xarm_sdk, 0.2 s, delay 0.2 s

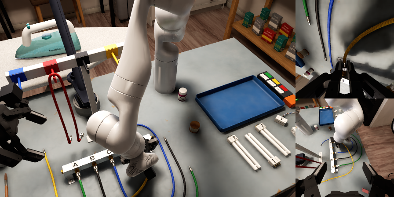R 338 -177 344, 20 63 -75, 95 -31 -1, 85. L 330 72 57, -22 37 -90, -10 -93 -36, 12. Camera 713 -136 779, -59 34 -73, 51 86 -1
right.set_servo_cartesian([337.8, -177.2, 343.8, -179.5, -41.6, 71.8])
right.set_gripper_position(849)
left.set_servo_cartesian([329.8, 71.7, 56.8, -158.5, 13.9, -0.9])
left.set_gripper_position(117)

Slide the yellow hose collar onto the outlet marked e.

right.set_servo_cartesian([338.0, -177.2, 343.9, -179.5, -41.6, 71.8])
right.set_gripper_position(850)
left.set_servo_cartesian([326.8, 73.2, 56.3, -158.4, 13.9, -1.0])
left.set_gripper_position(70)
